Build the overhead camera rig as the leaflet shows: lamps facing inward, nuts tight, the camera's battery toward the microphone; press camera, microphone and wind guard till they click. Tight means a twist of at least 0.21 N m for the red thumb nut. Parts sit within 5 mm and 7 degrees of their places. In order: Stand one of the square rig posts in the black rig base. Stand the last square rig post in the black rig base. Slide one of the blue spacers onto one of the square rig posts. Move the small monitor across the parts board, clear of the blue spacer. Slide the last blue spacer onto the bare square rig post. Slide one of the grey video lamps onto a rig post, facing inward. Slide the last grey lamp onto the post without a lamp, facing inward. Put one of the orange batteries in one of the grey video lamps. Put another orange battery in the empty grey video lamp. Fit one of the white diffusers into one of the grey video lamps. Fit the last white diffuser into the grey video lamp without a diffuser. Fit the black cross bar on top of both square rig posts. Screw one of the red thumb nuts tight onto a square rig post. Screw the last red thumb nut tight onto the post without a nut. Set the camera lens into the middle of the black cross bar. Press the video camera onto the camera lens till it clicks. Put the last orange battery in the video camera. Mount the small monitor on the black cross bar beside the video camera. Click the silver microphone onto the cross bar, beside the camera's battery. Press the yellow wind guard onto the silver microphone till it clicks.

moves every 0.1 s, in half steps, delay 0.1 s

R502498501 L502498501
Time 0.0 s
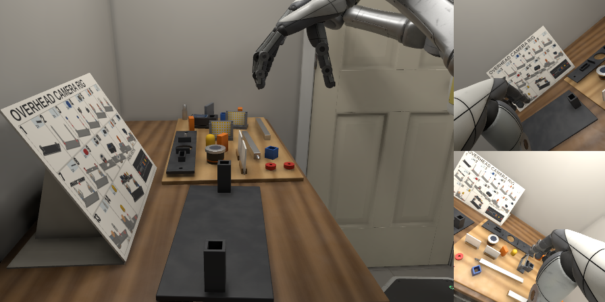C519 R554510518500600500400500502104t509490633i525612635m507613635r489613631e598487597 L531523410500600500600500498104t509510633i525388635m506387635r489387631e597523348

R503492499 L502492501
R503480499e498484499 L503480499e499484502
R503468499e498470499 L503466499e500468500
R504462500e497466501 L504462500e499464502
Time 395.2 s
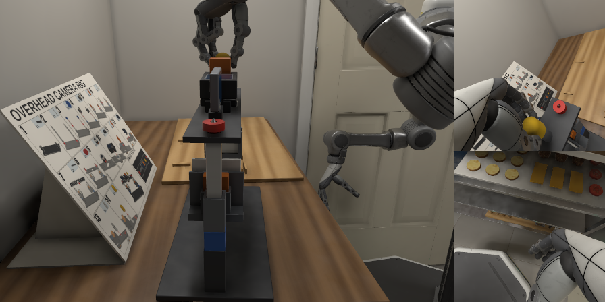C519 R606655547552578466419558509104t509490633i525612635m507613635r489613631e685600584 L499513423500600498585499448028t515472634i526428636m507428635r489454560e578518376

L503440502t499508500i499489499m500491500r500501506
L503428515t498510500i499489500m500489500r500503507
L501422533t498511500i500490500m500489500r500502507
L501434549t498511500i500491500m500489500r500501505
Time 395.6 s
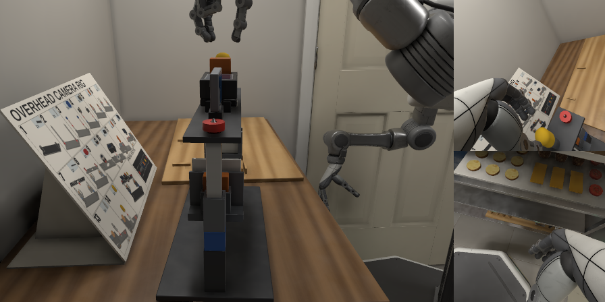C519 R606655547552578466419558509104t509490633i525612635m507613635r489613631e685599584 L499499426500600498585499448050t513483634i525416636m507416635r489457568e573507378

L500454556t498511500i500490500m500490500
L499470548t498511500i500489500m500490500r500500502
L501478538t498511500i500489500m500489500
L503486523t498511500i500489500m500489500
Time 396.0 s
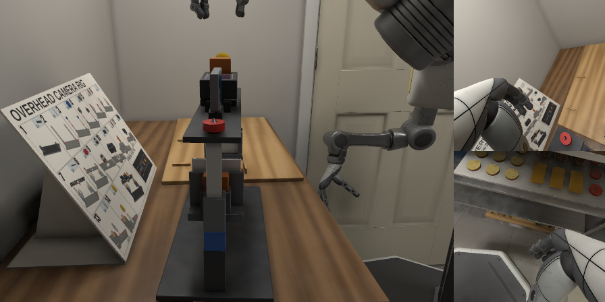C519 R606655548552578466419558509104t509490633i525612635m507613635r489613631e685599584 L498492437500600497585499448078t511497634i525402636m507403635r489457571e570497380

L504494509t498510500i500490500m500489500
Lt499509499i500493500m500489500
Li500493499m500492500
hold
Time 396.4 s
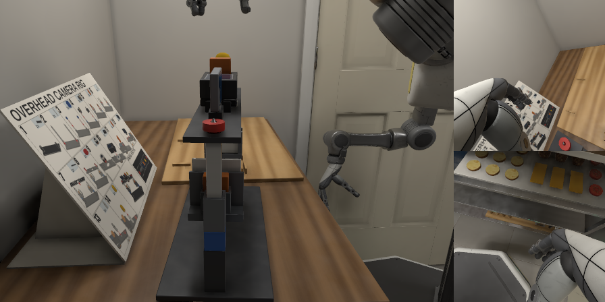C519 R606655547552578466419558509104t509490633i525612635m507613635r489613631e685599584 L498492438500600498585499448104t509509633i526389635m507388636r489457571e570496381

hold
Lt500501500
hold
hold
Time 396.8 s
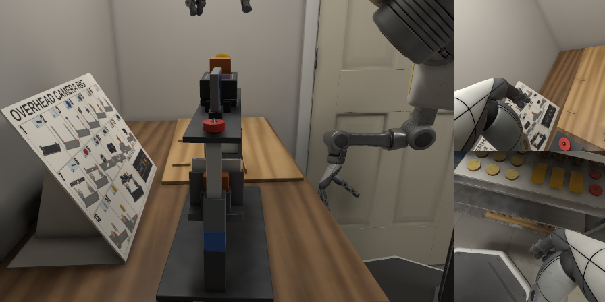C519 R606655547552578466419558509104t509490633i525612635m507613635r489613631e685599584 L498492438500600498585499448104t509510633i526388635m507387636r489457571e570496381

hold
hold
hold
hold
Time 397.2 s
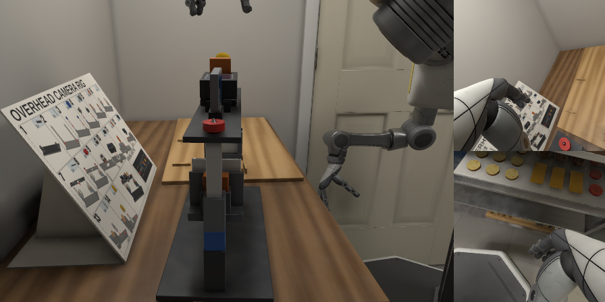C519 R606655547552578466419558509104t509490633i525612635m507613635r489613631e685599584 L498492438500600498585499448104t509510633i526388635m507387636r489457571e570496381

done
